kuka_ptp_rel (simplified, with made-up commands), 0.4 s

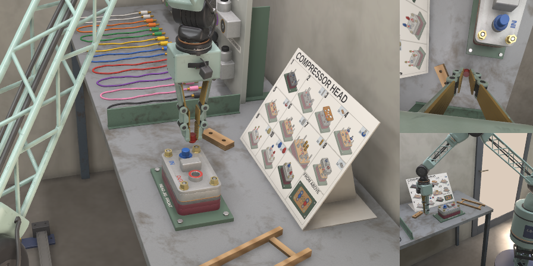R joints 78 48 87 0 45 142, 207 -861 72, 0 -1 -100, 65 76 -1, 19. Torso joints 99. Base. Camera -591 392 930, 45 -74 -50, -84 -54 3

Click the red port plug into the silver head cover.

PTP_REL {A1 2.10, A2 -7.69, A3 9.24, A4 -0.03, A5 -1.52, A6 -2.07}
GRIP(15.1)
